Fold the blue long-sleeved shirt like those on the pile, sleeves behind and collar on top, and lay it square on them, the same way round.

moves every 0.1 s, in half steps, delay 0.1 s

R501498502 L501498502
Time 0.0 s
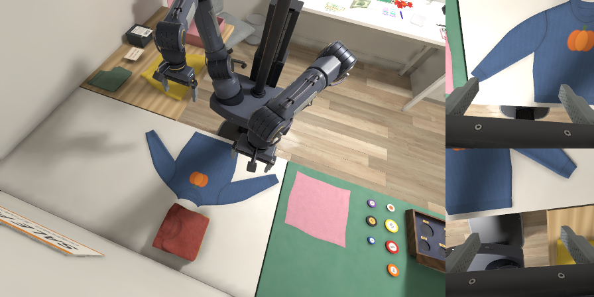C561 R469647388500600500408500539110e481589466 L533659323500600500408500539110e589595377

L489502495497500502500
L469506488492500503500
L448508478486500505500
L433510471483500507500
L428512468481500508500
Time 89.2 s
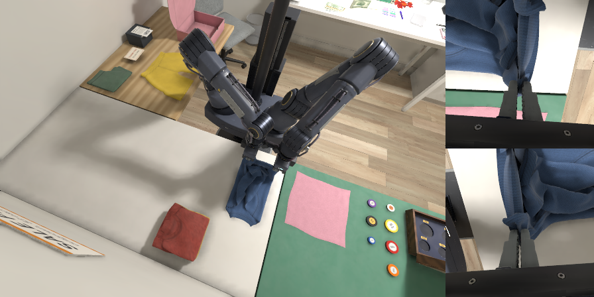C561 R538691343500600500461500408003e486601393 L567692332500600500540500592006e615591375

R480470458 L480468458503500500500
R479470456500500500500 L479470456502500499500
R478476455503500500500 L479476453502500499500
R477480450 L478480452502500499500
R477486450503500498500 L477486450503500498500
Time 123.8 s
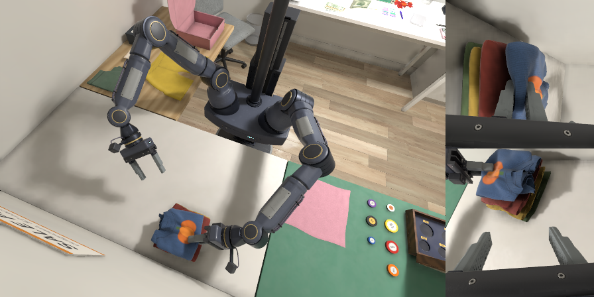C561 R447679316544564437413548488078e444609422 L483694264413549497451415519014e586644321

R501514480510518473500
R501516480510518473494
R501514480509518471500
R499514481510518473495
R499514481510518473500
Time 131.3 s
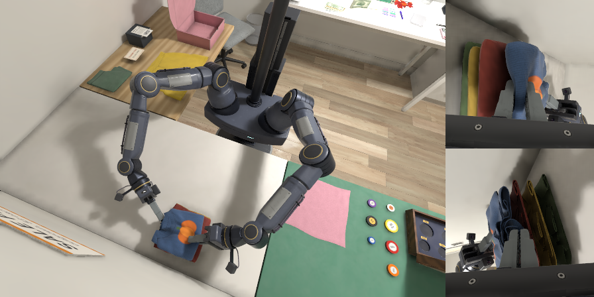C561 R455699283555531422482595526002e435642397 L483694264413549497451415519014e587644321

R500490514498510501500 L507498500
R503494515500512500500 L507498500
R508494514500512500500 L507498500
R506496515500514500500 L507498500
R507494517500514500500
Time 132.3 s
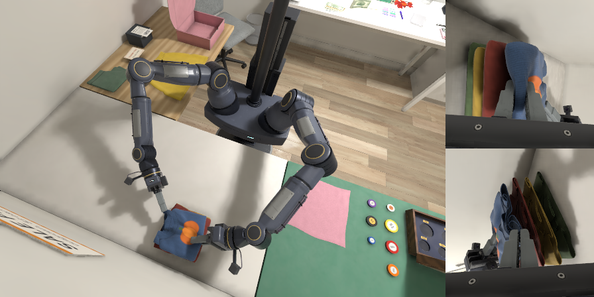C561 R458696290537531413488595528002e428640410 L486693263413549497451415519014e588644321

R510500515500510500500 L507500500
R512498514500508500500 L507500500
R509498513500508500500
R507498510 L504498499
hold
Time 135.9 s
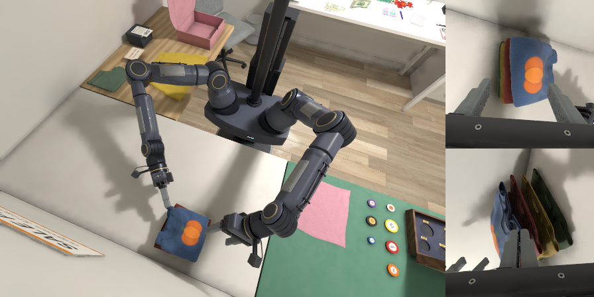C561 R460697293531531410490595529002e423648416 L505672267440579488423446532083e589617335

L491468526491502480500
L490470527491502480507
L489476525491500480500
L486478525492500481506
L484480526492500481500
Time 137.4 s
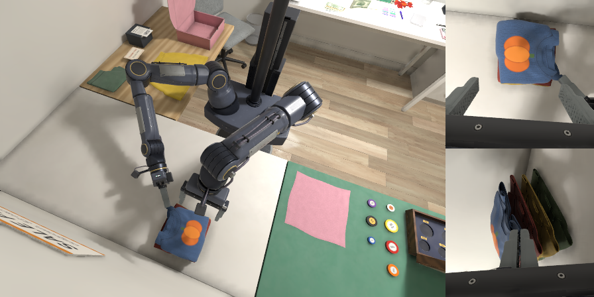C561 R460697293531531410490595529002e423648416 L491661283478594473409490539110e564608350

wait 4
L501500502
hold
hold
hold
R501498502500502500510
R501498502500502500508
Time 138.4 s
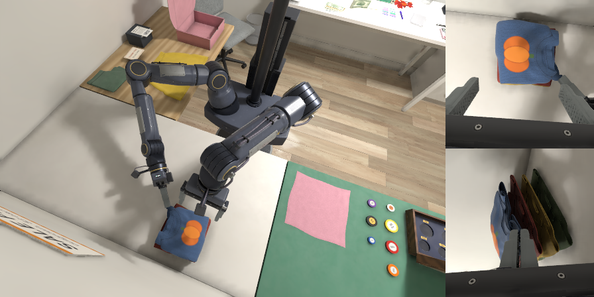C561 R460697293531531410490595529002e423649416 L491661283477594473409489539110e564609350

hold
R504498502
R504498502500500500508
hold
hold
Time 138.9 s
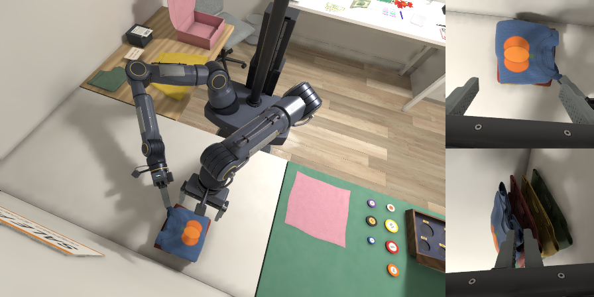C561 R460697293530531410490595530010e423649417 L491661283477594473409489539110e564609350

hold
R501500502
hold
hold
R501498504
R498496514500500500504
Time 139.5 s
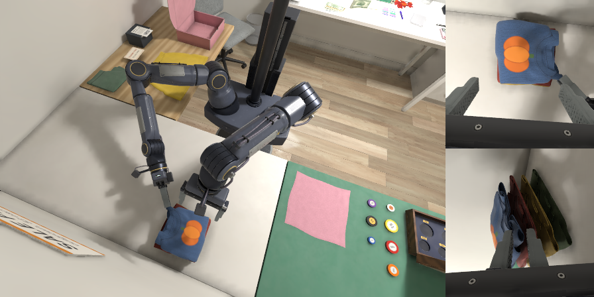C561 R460697293530531410490595530018e423649417 L491661283477594473409489539110e564609350

R496492525
R493486535498500501512
R490480541
R491482539500498503504
R497486527500494510500
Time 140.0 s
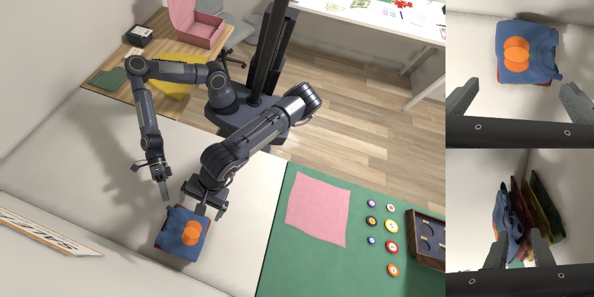C561 R457694301530531410490595529033e422645425 L491661283477594473409489539110e564609350

R502490516499492516504
R505492514498492518500
R506492515499490520505
R504490517499490523500
R504486517499488526506
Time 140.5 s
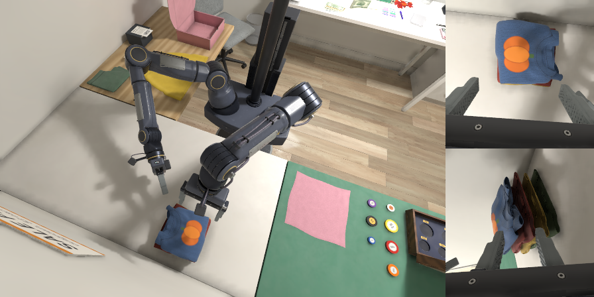C561 R457692305532534412474593527042e425636426 L491661283477594473409489539110e564609350

R504490519499488526500
R505488521498488528506
R503488522498488528500
R503486522499486530506
R503486522498486531500
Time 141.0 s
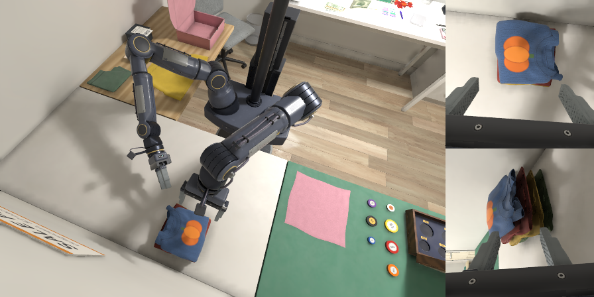C561 R457689310532541414450584521060e430625428 L491661283477594473409489539110e564609350

R505486521498486531507
R502488523499486533500
R502486523499486533506
R505486524499484533500
R505486524499484533507
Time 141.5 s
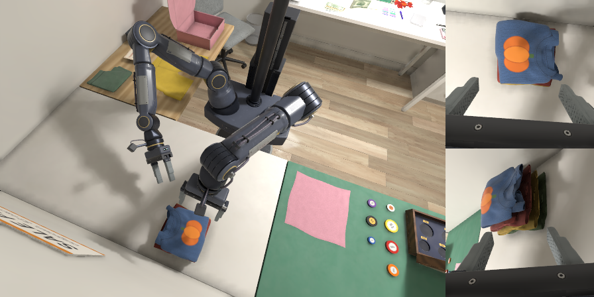C561 R457686316530548418426566512073e436616431 L491661283477594473409489539110e564609350

R503486522498486531500
R500488524499486533506
R502488523499486533500
R503486522498486531506
R503486522498486531500
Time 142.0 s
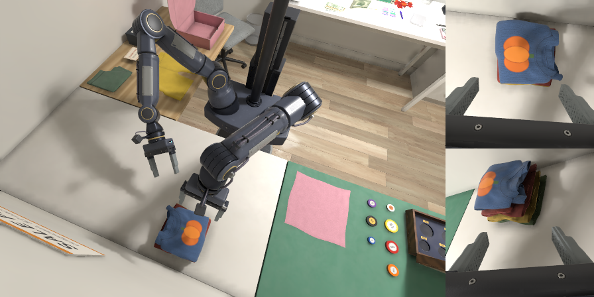C561 R457683321526555420410543500092e443608435 L491661283477594473409489539110e564609350

R502486523498486528506
R502486520498486528500
R501488519498488528505
R503490518499490526500
R503490518499490523504
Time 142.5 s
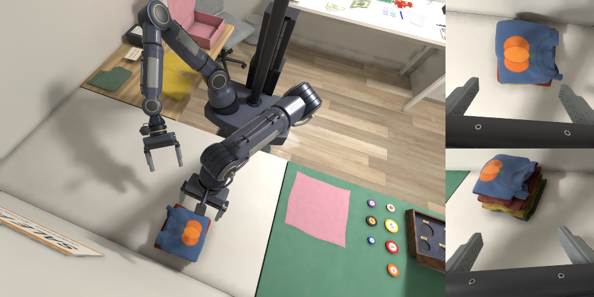C561 R457680326521559422402519488103e448603439 L491661283477594473409489539110e564609350

R502490516498490521500
R500490514499490520503
R502492513500492517500
R503492510499494513500
hold
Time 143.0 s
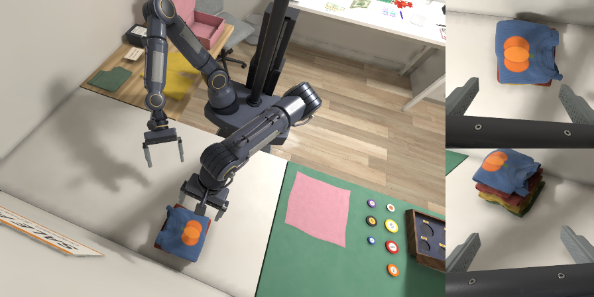C561 R457678330517562423402502480110e453599441 L491661283477594473409489539110e564609350

hold
hold
L502502496497500500496
L500504493497500500488
L497508485496500501500
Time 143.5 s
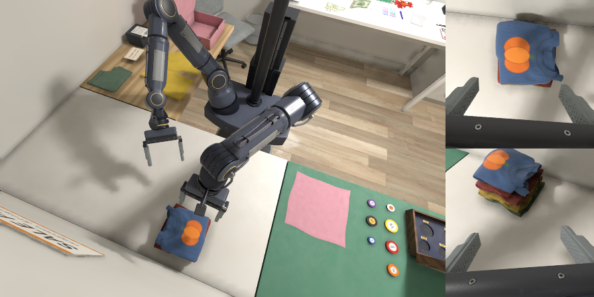C561 R457678330516562423402500479110e453599442 L491661282478593472409490539110e564609350

L493510480496498501476
L493516476493498500500
L492518471493500500479
L491520470493500500500
L491522470493500500489
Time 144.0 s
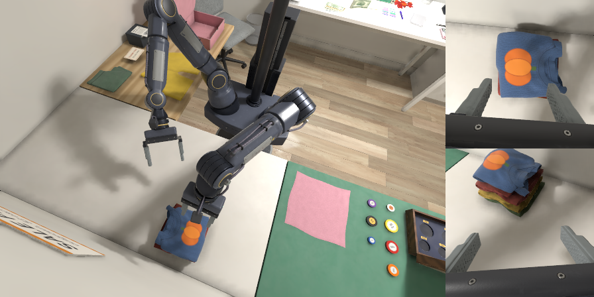C561 R457678330516562423402500480110e453599442 L488665275478592467408492539075e560613347

L491524470492500499500
L494522470492500499489
L493522473493498500500
L493522473493498500489
L492524471493500500500
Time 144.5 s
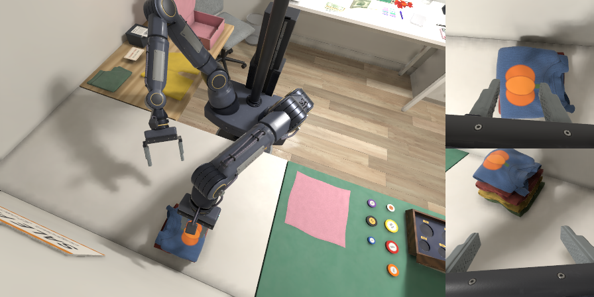C561 R457678330516562423402500480110e453599442 L486672268479590461408495539042e555620345

L491526470492500499490
L492526471492500499500
L491526474492500499492
L494528475
L495528476494500499494
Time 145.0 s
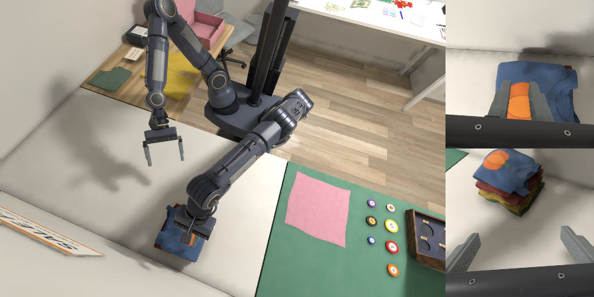C561 R457678330516562423402500480110e453599442 L483679260480587456408499539024e551628342

L496532481
L496532483497500500496
L498534487
L499534488
L501530494
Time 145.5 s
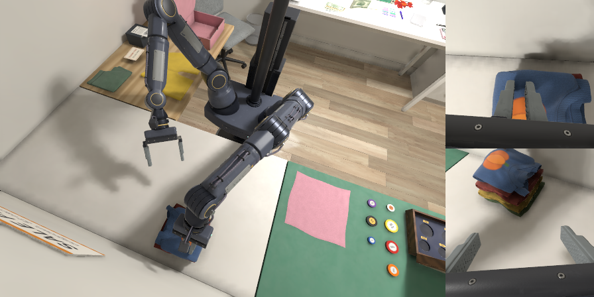C561 R457678330516562423402500480110e453599442 L482688256481587454408500539014e548635339

L500526497
L503520500
L503516500
L503508500
hold
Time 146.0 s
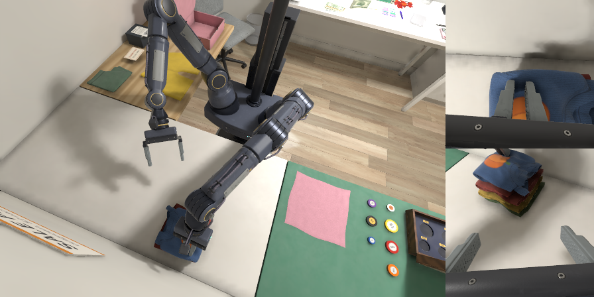C561 R457678330516561423402500479110e453599442 L482693255481587454408500539014e547637339

hold
L504494502
L504486502
L502474503
L502468506501500502503
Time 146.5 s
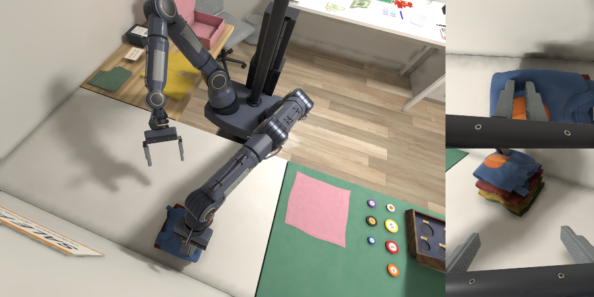C561 R457678330516562423402500479110e453599442 L482691255481587454408500539014e547636339

L503460508
L505456511500500500508
L506454515
L508456521503500500512
L511458526506500498500
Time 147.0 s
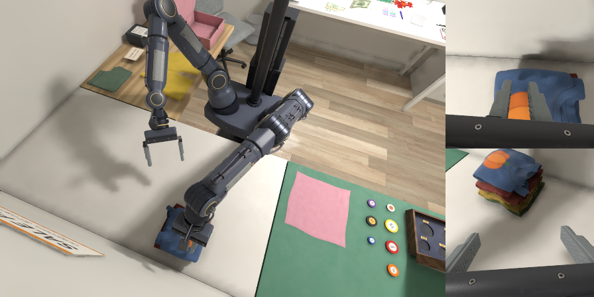C561 R457678330516561423402500479110e453599442 L482680258480587455408500539034e549631341

L514462530509500499513
L514464537510500497500
L516464540510500497514
L516466543510500497500
L517470542512500499512
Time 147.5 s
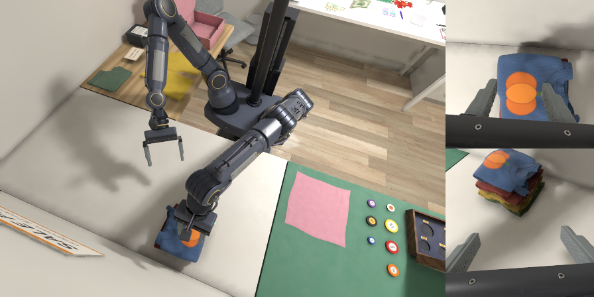C561 R457678330516561423402500479110e453599442 L485671267482591462408498539061e552623344

L517474542510500500500
L518474543507500500510
L517476544504500499500e528464512
L516478543504500499509
L517482542506500501500
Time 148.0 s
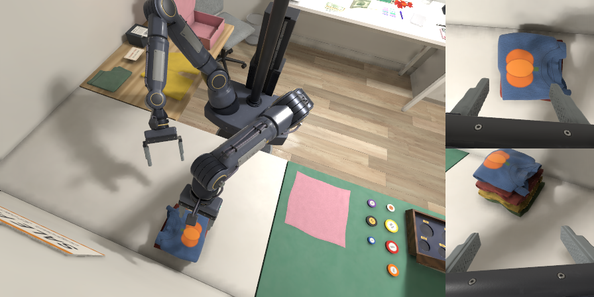C561 R457678330516561423402500479110e453599442 L489665277482593468408496539091e559614348

L517482544504502502510
L518484546504500502500
L518486546503500500506
L516488540503500500500
L514490534503500500503
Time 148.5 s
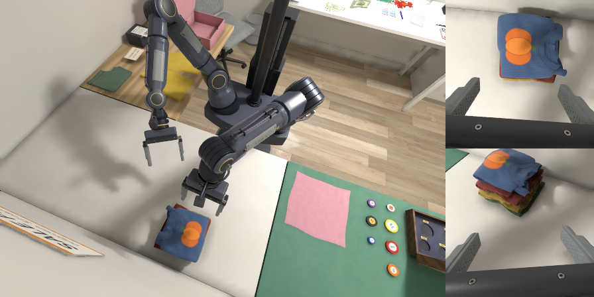C561 R457678330516561423402500479110e453599442 L493662289481594470408494539107e566605353

L511494526501500502500
L508496519
L505498511
L503498505
hold
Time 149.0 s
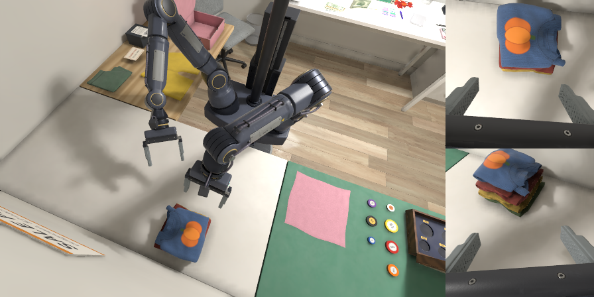C561 R457678330516562423402500479110e453599441 L494661293481594471408493539110e569602356

hold
hold
hold
hold
hold
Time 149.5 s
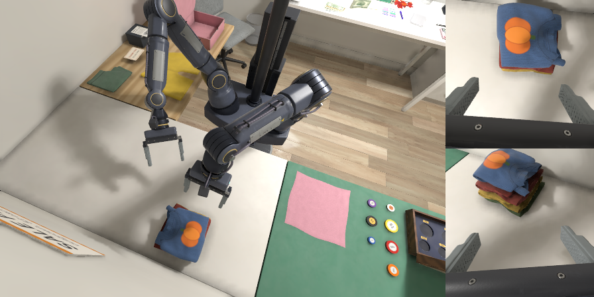C561 R457678330516562423402500479110e453599441 L494661293481594471408493539110e569602356

hold
hold
hold
hold
hold
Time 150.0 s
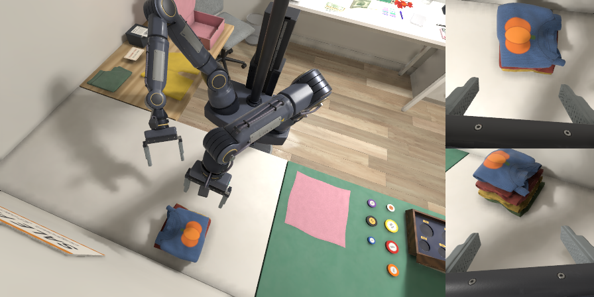C561 R457678330516562423402500479110e453599442 L494661293481594471408493539110e569602356

done
